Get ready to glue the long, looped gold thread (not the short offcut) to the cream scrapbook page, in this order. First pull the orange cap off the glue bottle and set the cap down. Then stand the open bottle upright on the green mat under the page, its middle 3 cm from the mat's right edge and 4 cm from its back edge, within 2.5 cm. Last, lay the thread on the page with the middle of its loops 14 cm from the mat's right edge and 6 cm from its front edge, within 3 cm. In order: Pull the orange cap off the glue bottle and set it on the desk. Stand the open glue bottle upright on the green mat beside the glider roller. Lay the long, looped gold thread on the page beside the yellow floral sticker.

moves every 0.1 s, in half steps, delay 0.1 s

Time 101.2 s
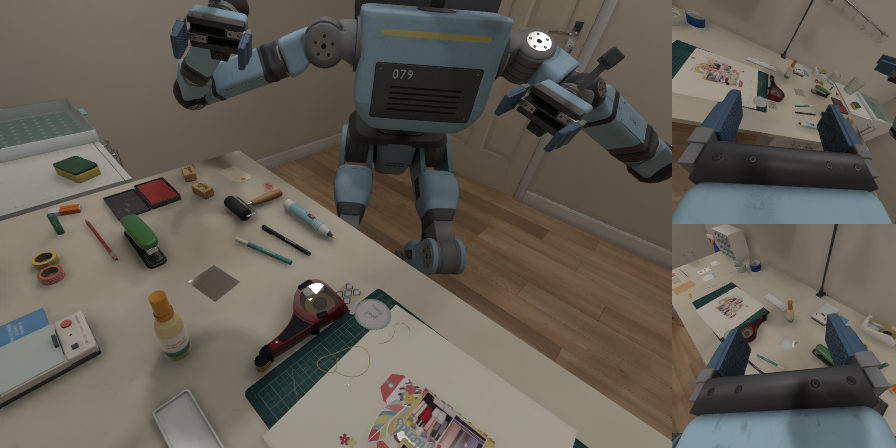C538 R451531400503526403401488493094e398581505 L585546385421512439438474574094e706584440

hold
R501500498
R506504495502496501500
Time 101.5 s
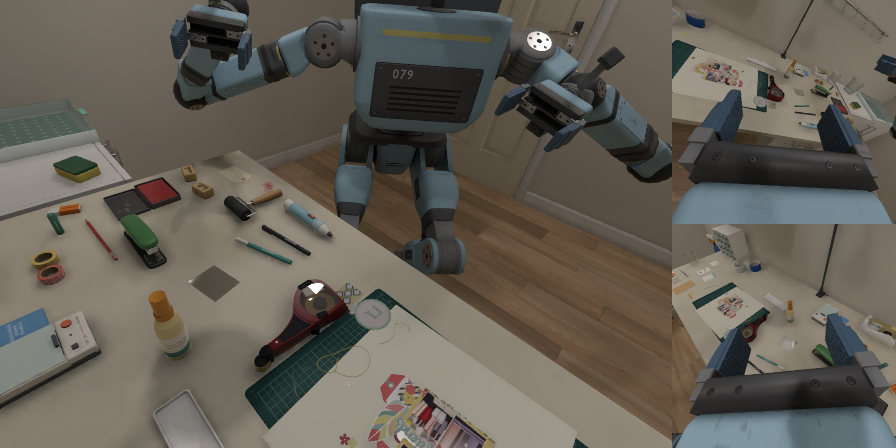C538 R451531400503526403401488493094e398581505 L585546385421512439438474574094e706584440

R515510489503488499500e502502494
R524516480503480499500e504508488
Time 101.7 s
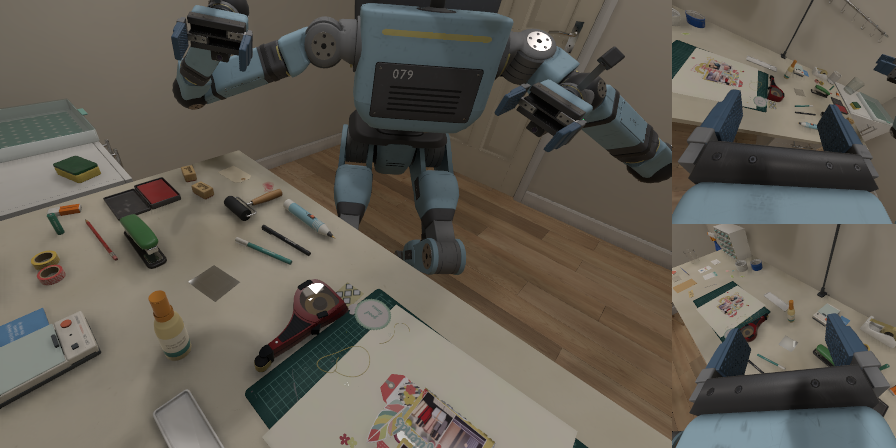C538 R453532399507527404401488489094e398581504 L585546385422512439438474574094e706584440

R533522474504474501500e503506485
R541526470504468498500e504504483
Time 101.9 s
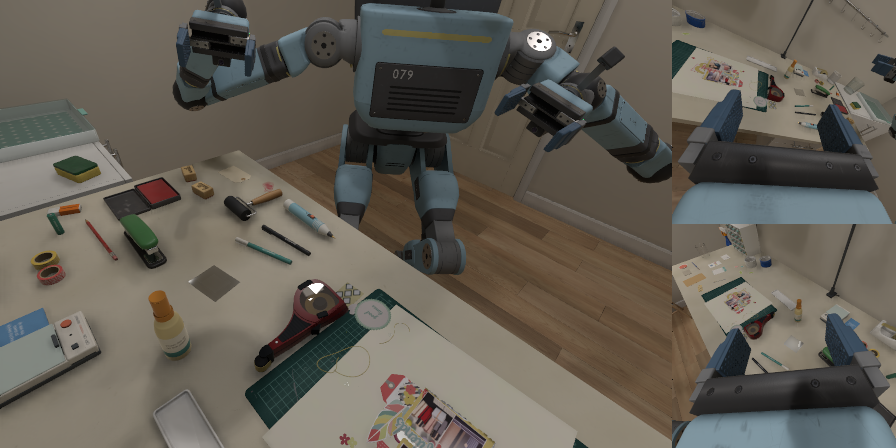C538 R455534397514528405402488482094e398581503 L585546385422512439438474574094e706584440

R547526467503462495500e504506481
R554528464500460493500e504504473
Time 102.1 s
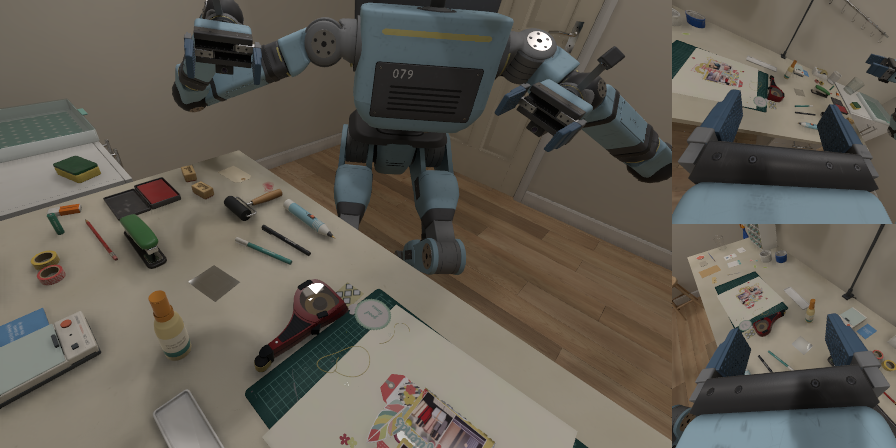C538 R461538393530529409407490466094e398581500 L585546385422512439438474574094e706584440

R559526461495458489500
R558524458493458485500e504504469
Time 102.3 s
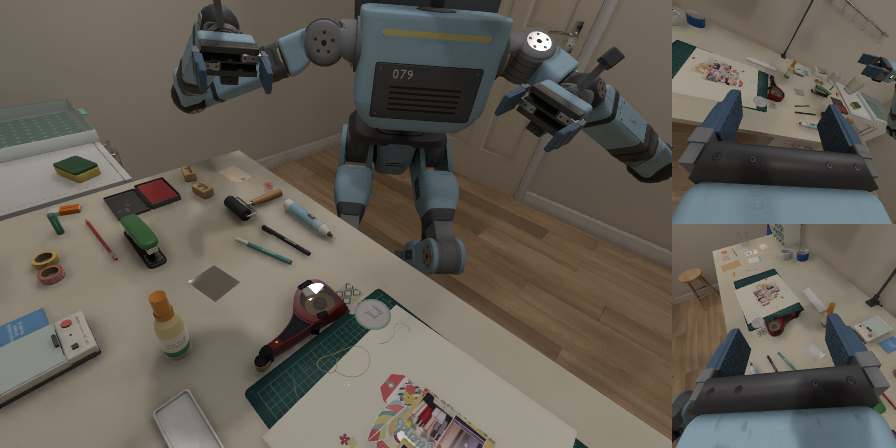C538 R466540389541528413411492455094e399582499 L585546385422512439438474574094e706584440

R552522456491462482500e506500467
R546520451486468478500e506500467
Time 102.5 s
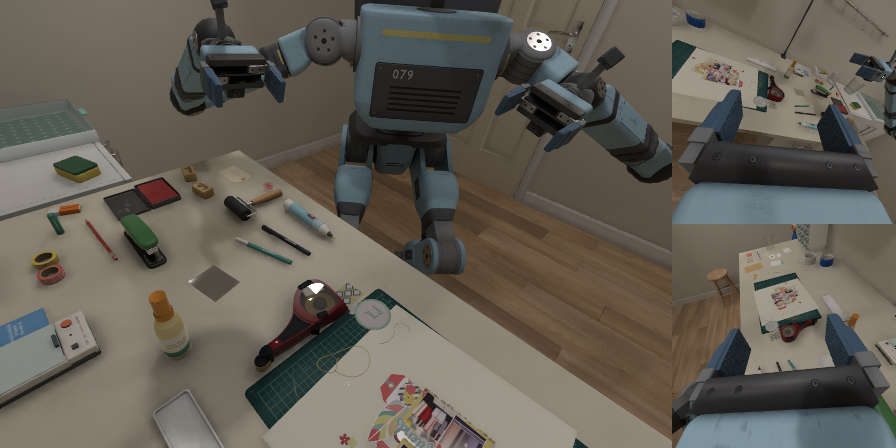C538 R473542385556523420419496442094e399582495 L585545385422512439438474574094e706584440

R536518445484476474500e505496465
R525520437485484473500e506496463
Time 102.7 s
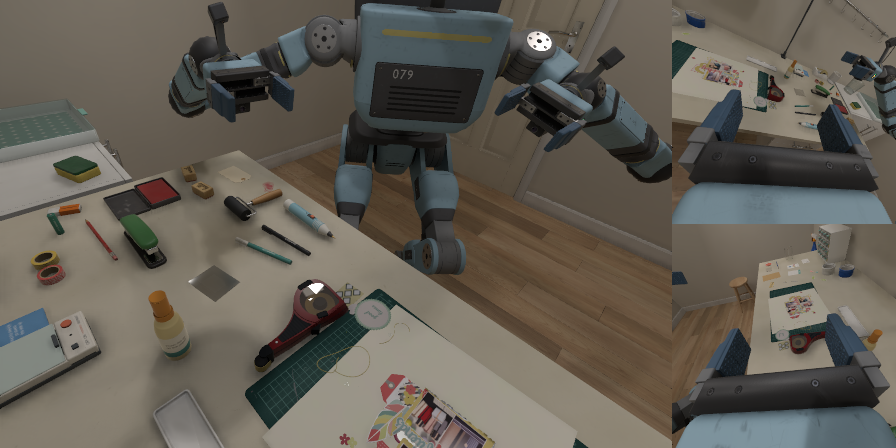C538 R478545379566513426426499433094e400582491 L585546385422512439438474574094e706584440

R510524429485496473500e506494463
R496532424487508476500e505490465
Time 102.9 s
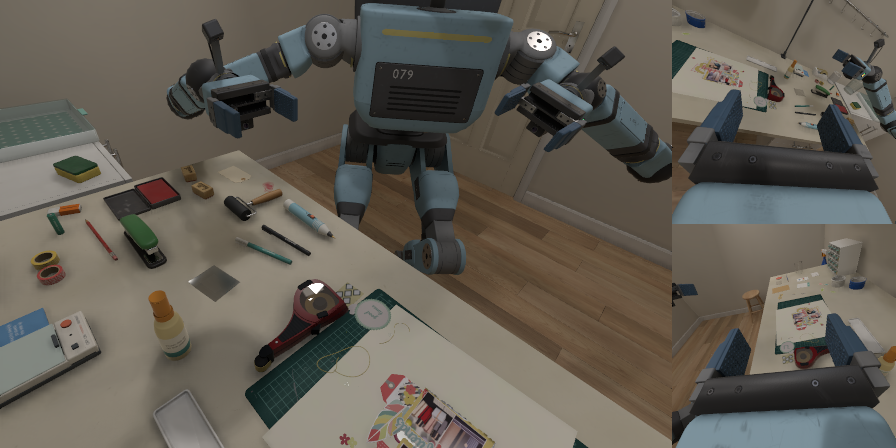C538 R480547371570502429429503430094e400581487 L585545385422512439438474574094e706584440

R484544418492518480500e505488465
R470556413496526485500e505486465
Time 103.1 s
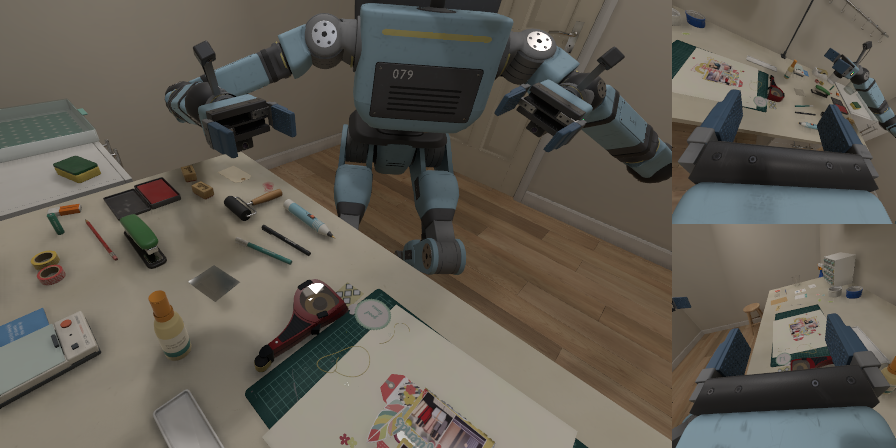C538 R478552360565491425425507434094e402580480 L585546385422512439438474574094e706584440

R458566417500532490500e504482466
R450576421505536496500e502484472
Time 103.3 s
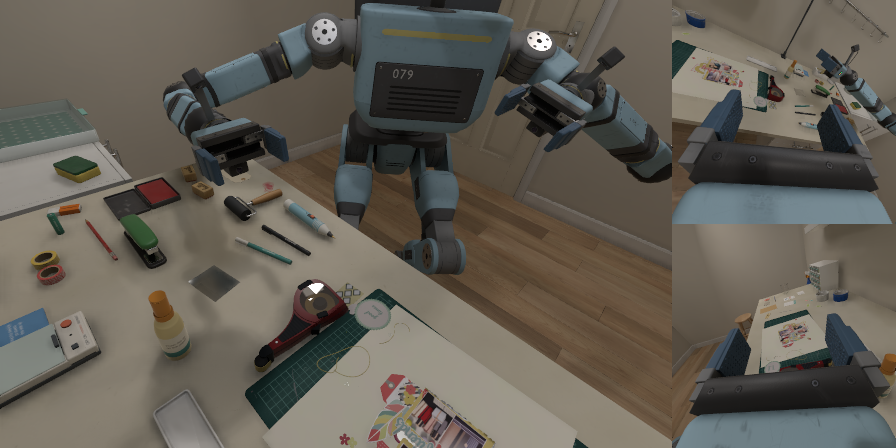C538 R476557353559488420420509440094e402579478 L585546385422512439438474574094e706584440

R444584430510538502500e502480472
R440586439513538509500e501476474
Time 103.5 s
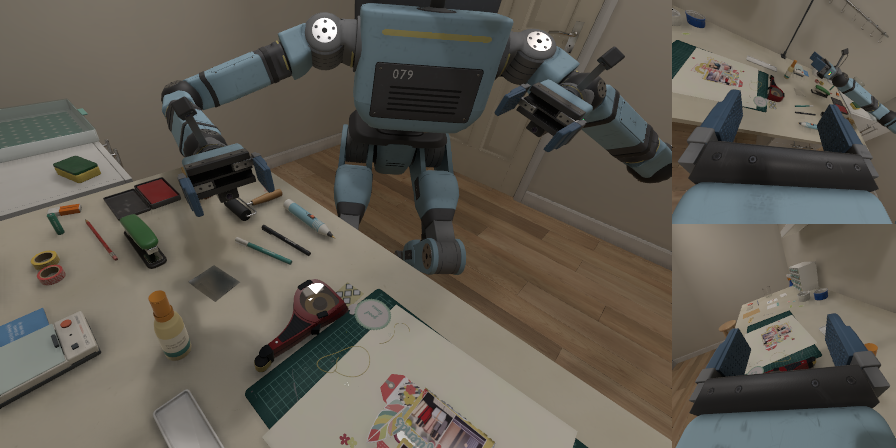C538 R468568343544492410411512455094e403577474 L585546385422512439438474574094e706584440

R438584449514538512500e502480477
R440580461515534513500e502482480
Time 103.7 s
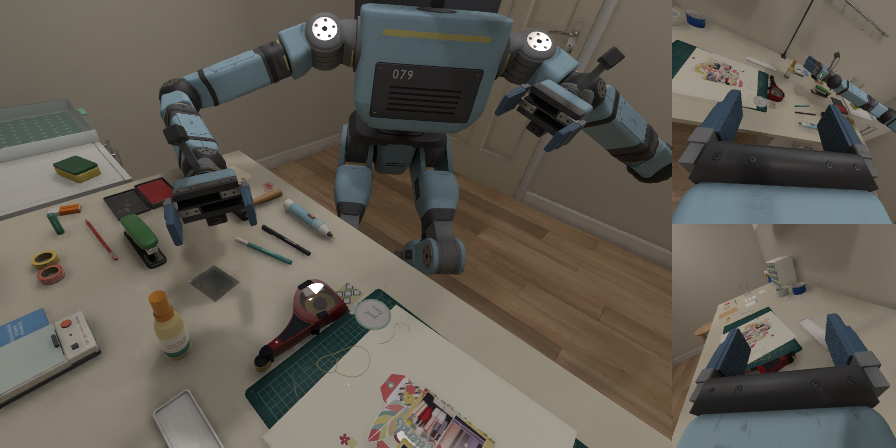C538 R463575338534496406407510465094e403576472 L585546385422512439438474574094e706584440

R445572471517530514500e501482484
R452560481515524513500e501486488
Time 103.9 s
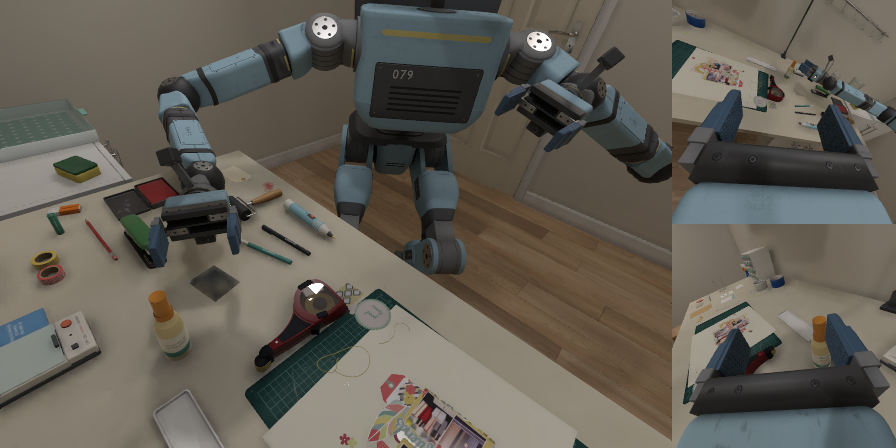C538 R455585334520505402402506480094e403573469 L585545385422512439438474574094e706584440

R462550488514518512500e500488490
R471536492510514510500
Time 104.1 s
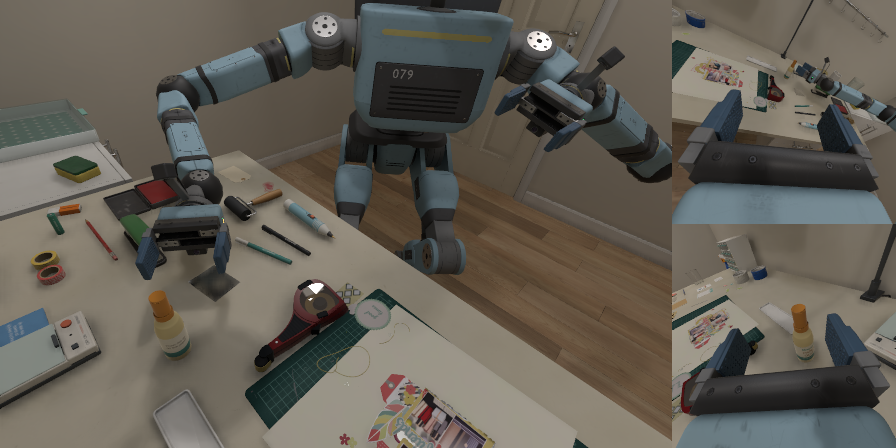C538 R451591332513511401401502488094e403572468 L585546385422512439438474574094e706584440

R483520496507508505500
R493508500503504502500
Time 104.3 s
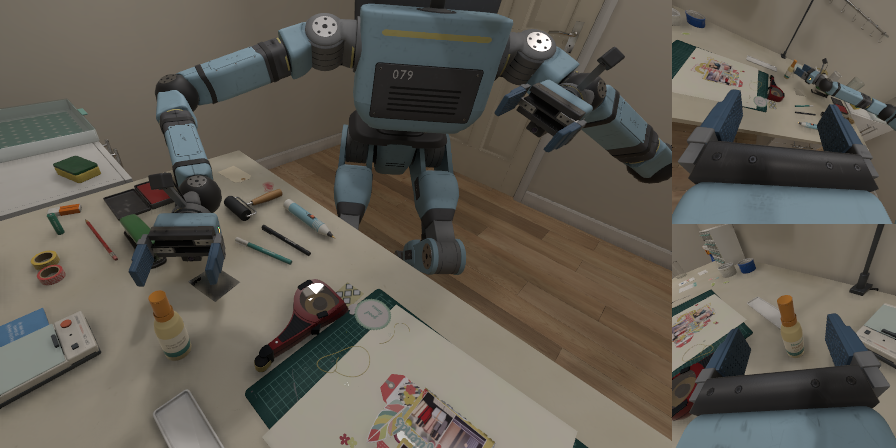C538 R449593332509513401400500491094e403572467 L585546385422512439438474574094e706584440

hold
hold
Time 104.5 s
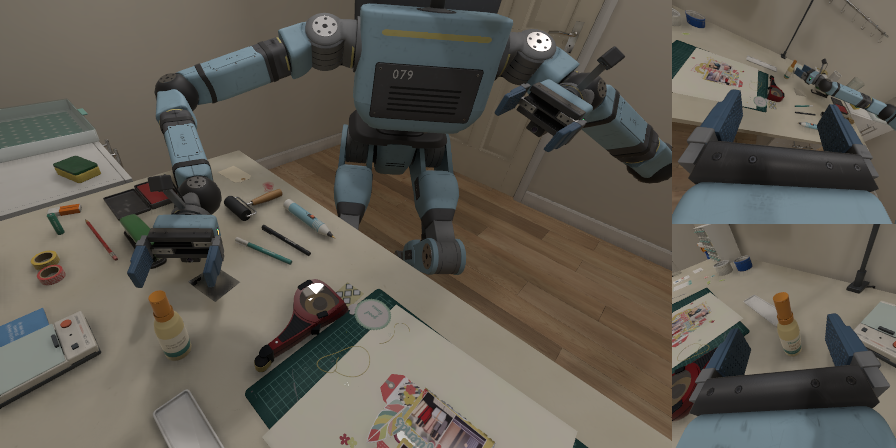C538 R449594332508514401400500492094e403571467 L585546385422512439438474574094e706584440

R501510488500500500476
R502524477
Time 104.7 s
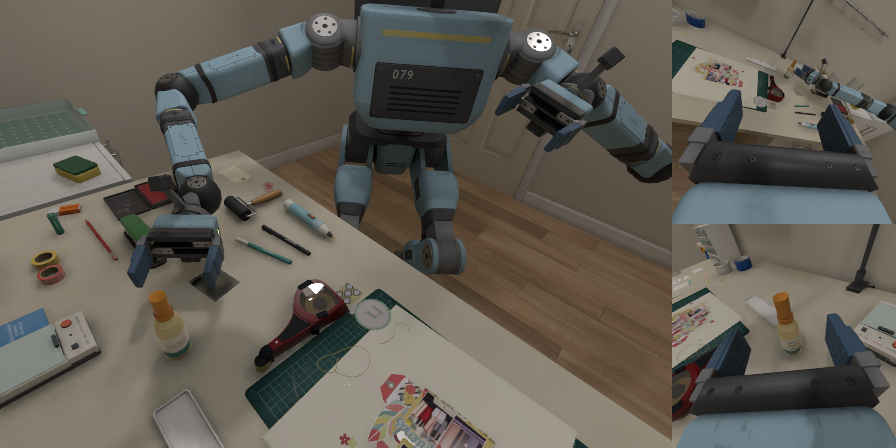C538 R449594331508514401400500492094e403571467 L585545385422512439438474574094e706584440

R503542463
R503550453
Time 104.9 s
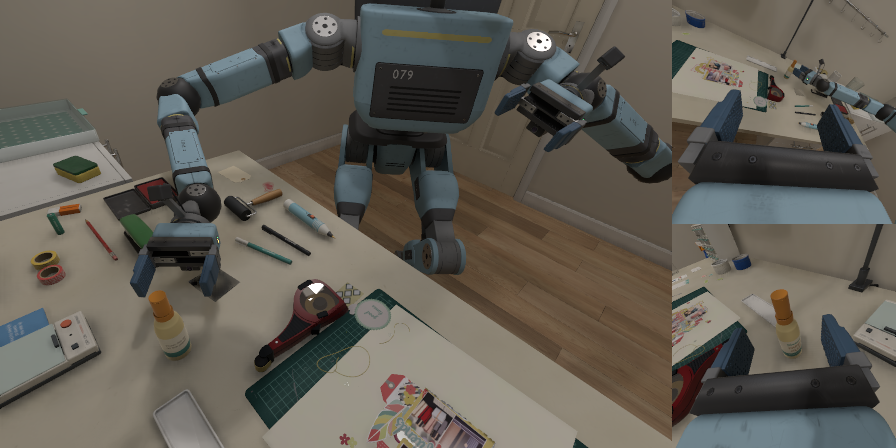C538 R449597328508514401400500492074e405573465 L585546385422512439438474574094e706584440

R504544449
R503526453500500500460
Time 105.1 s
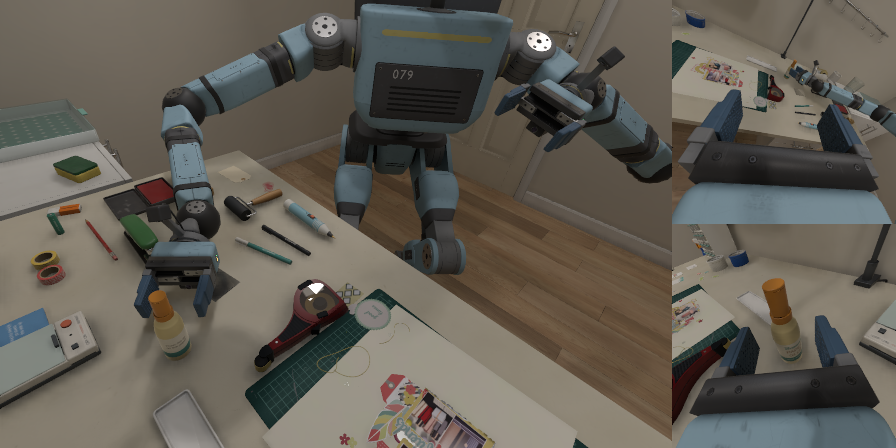C538 R449604321508514401400500492070e411580459 L585546385422512439438474574094e706584440

R503512471500500500460
R501504484500500500460
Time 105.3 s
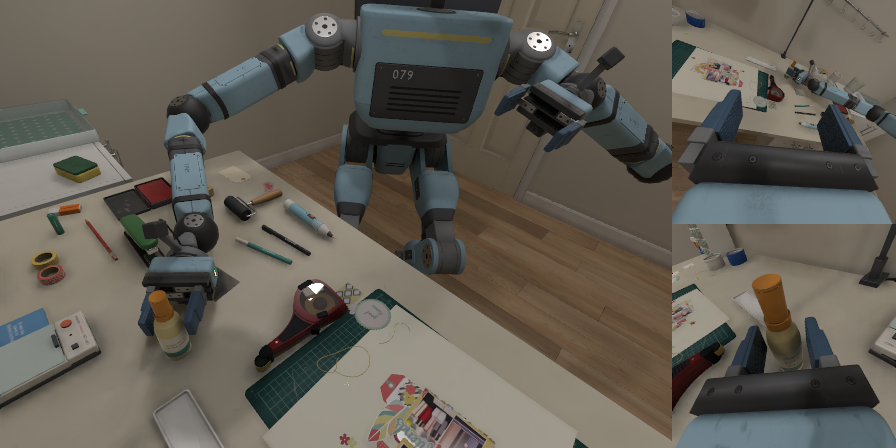C538 R450606317508514401400500491035e413582456 L585546385422512439438474574094e706584440

R501502491500500500490
R501502496500500500490
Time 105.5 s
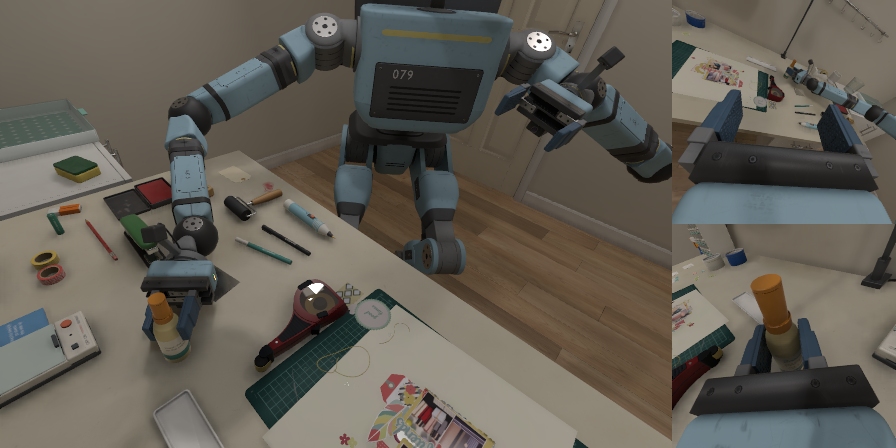C538 R450606316509514401400500491034e414582456 L585545385422512439438474574094e706584440

R500502500500500500490
hold
hold
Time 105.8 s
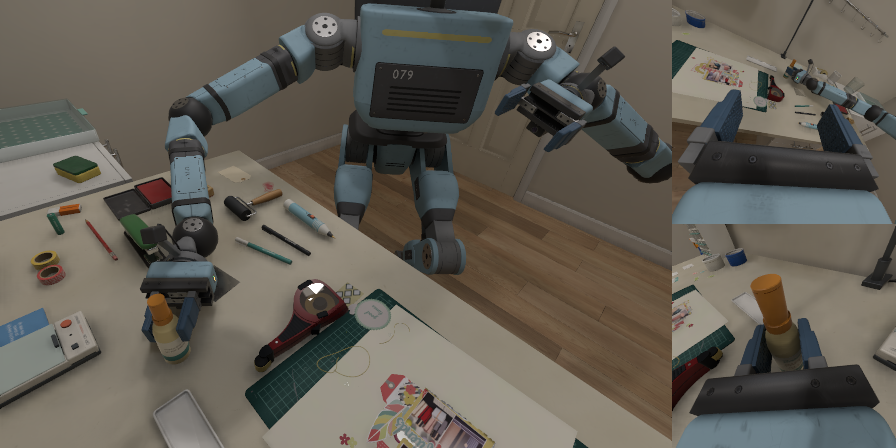C538 R450606316509514401400500491034e414582455 L585546385422512439438474574094e706584440

hold
R500492500 L486504495499502497460
R500478500 L468510490502502494460
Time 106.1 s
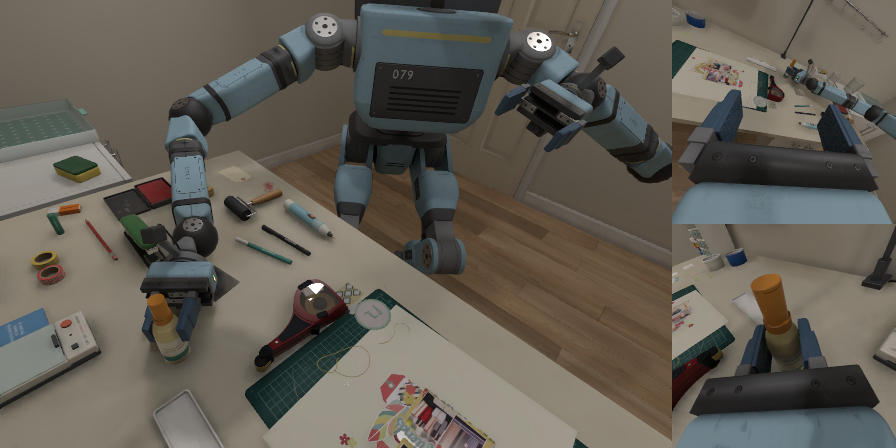C538 R450606316509514401400500491034e414582455 L585546385422512439438474574094e706584440

R503460502 L445518481504504488460
R513450509500496500500 L427524476503506482469
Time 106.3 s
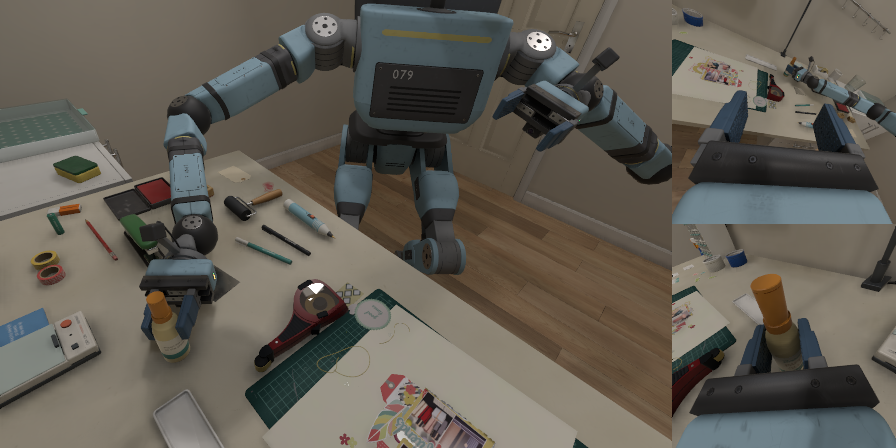C538 R450604316509514401400500491034e413580455 L581547384421514440438475575071e704584437

R534458521500490500500 L416528473502506480500
R552474534500486500500 L412530473504506481500e421490442
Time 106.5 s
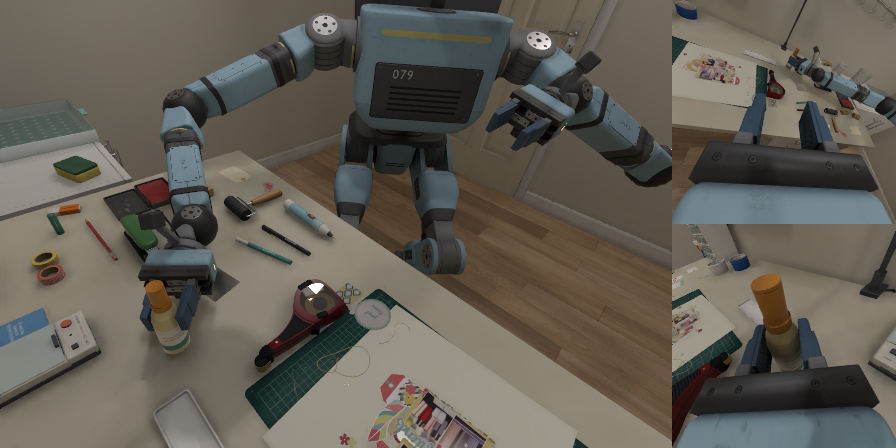C538 R452597318511514402401500489034e411574456 L571550380421522442439479576040e693582428

R570488543500482500500 L410530472504506481500e418486446
R579494550500480500500 L410530472504508481500e421480450
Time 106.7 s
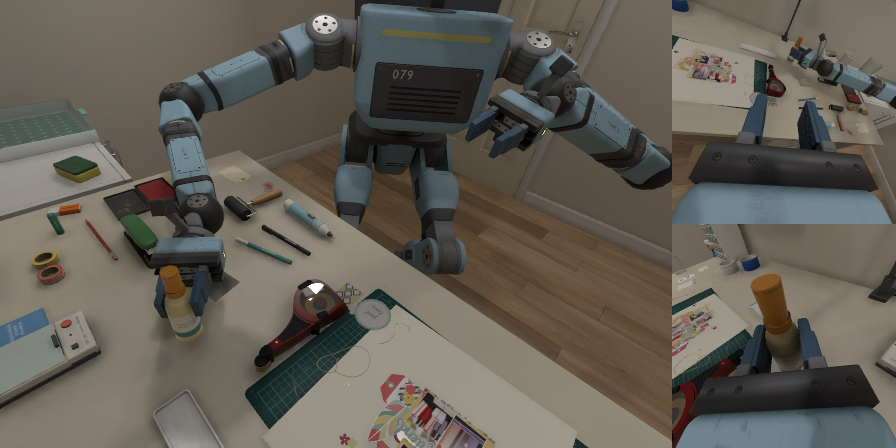C538 R457595321515514402401500485034e410573456 L563553378421526444439482577040e688581424

R583498553500478500500 L410530472504508481500e420478454
R582498554500478500500 L410530472502506480500e413474457
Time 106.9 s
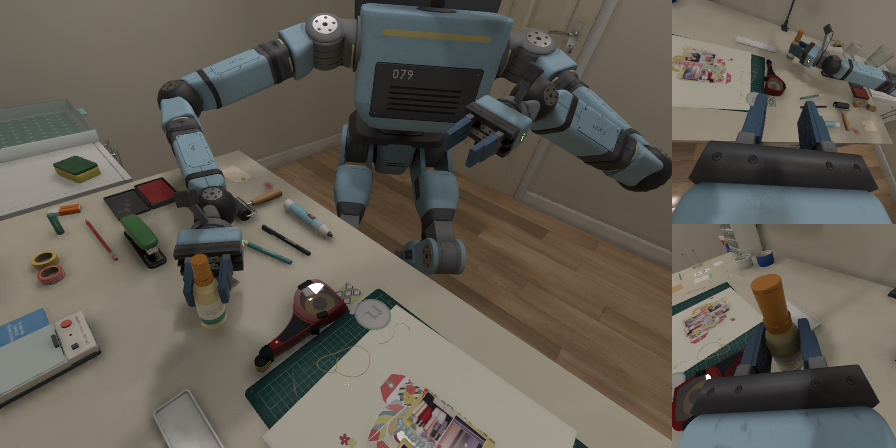C538 R466594326522514403402500478034e409573458 L553556375422533447440485579040e679579419

R582498554500478500500 L411530470503506478500e415470461
R584498554500478500500 L411530470505508479500e412470466
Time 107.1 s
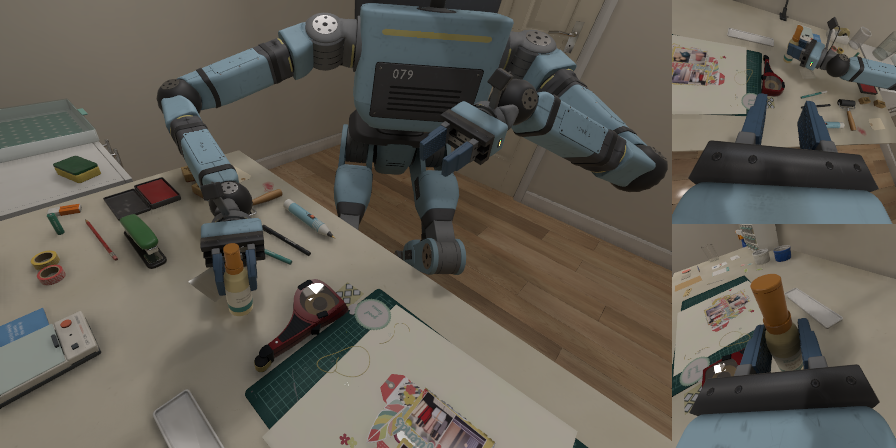C538 R475594332530514406405500470034e408572460 L543559371424540449441489580040e670576414

R584498554500478500500 L413530471504508481500
R583498553500478500500 L413530471504506481500
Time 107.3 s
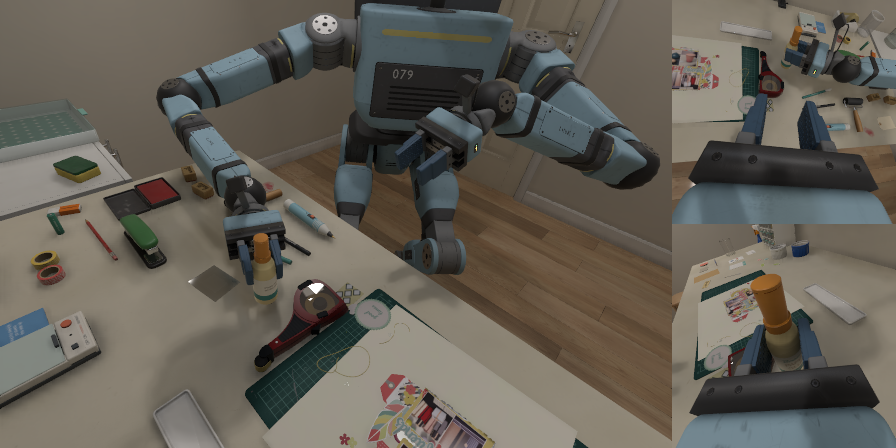C538 R484594339537514408407500462034e407572460 L533563368426547452443492582040e660573410

R578498552498478499500 L415528472504506481500
R572498547498480499500 L422526475503506482500
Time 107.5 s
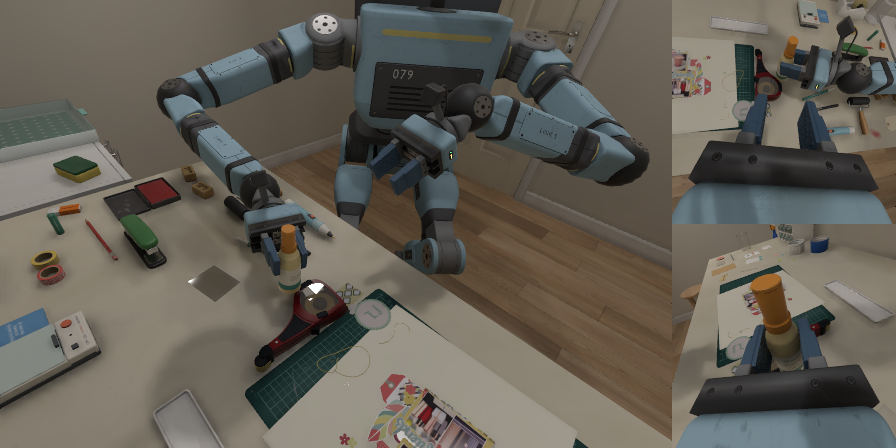C538 R493594345545514412411500455034e407572460 L523566365428553455445495583040e650569407

R554498535500486500500 L442520482502504487500
R536498522500492500500 L463512487500502493500
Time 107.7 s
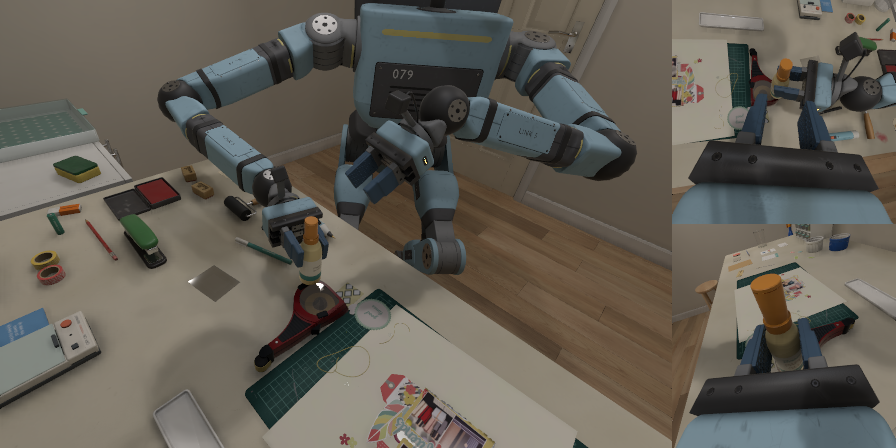C538 R503594351553514416415500447034e408573459 L513570361431559458447499585040e637565405

R516500511 L483504493499500497500
R503500502500498500500
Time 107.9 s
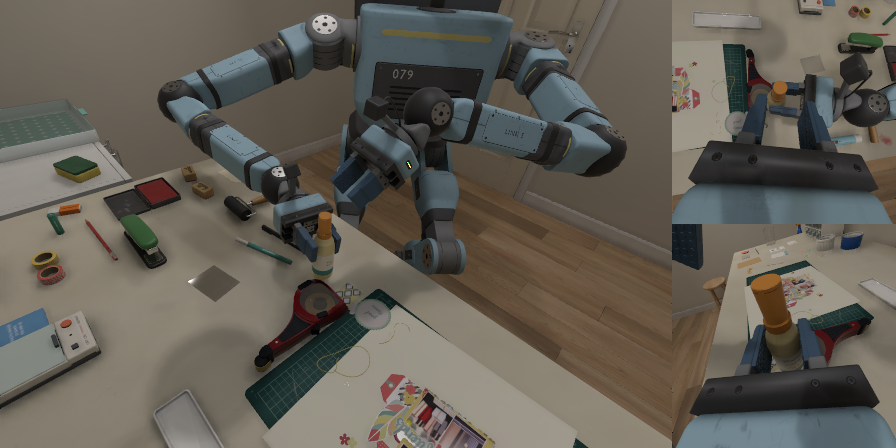C538 R506594353554514417416500445034e408573459 L510571360432561458447500585040e635564405

R500500500 L501500498500500500500
hold
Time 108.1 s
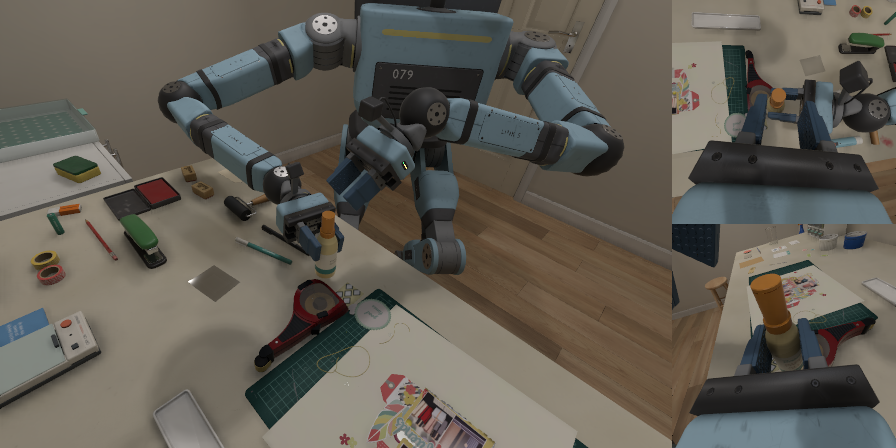C538 R506594353555514418417500445034e408574459 L509571360433561458447500585040e634564405

hold
L495506497
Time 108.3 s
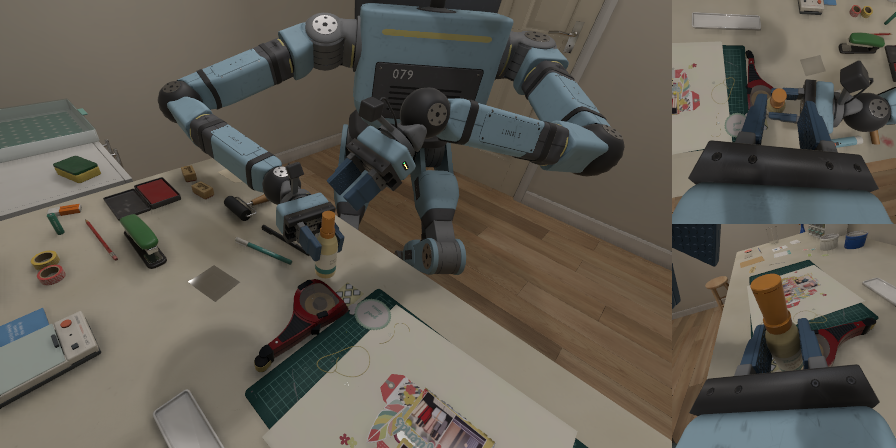C538 R506594353555514418417500444034e408574459 L509571360433561458447500585040e634564405

L489512492
L481520485
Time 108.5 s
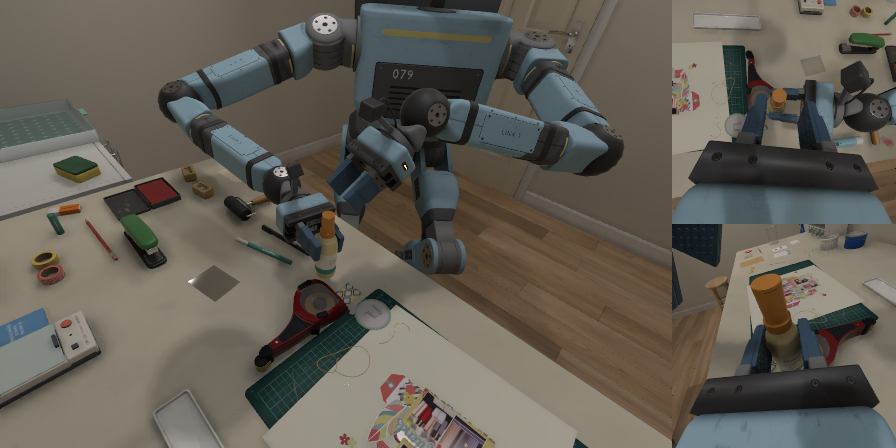C538 R506594353555514418417500444034e408574459 L508572359433561458447500585040e633565405

L476524481
L475526480
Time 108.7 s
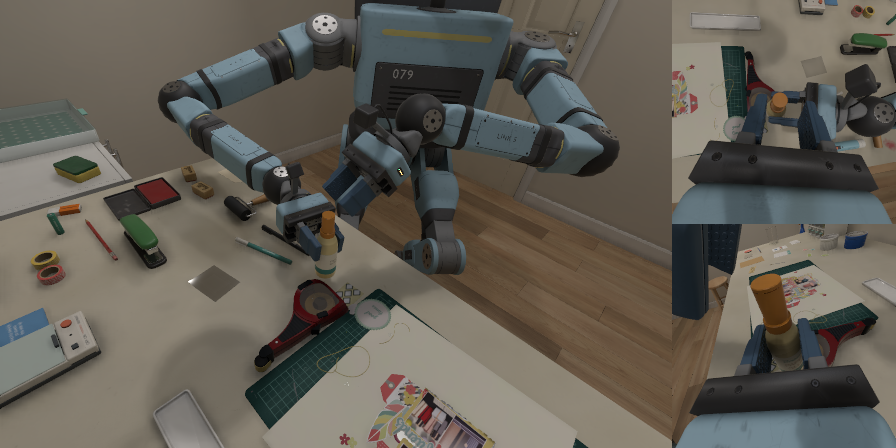C538 R506594353555514418417500444034e408574459 L507574358433561458447500585040e632565406

L478526480
L481522485
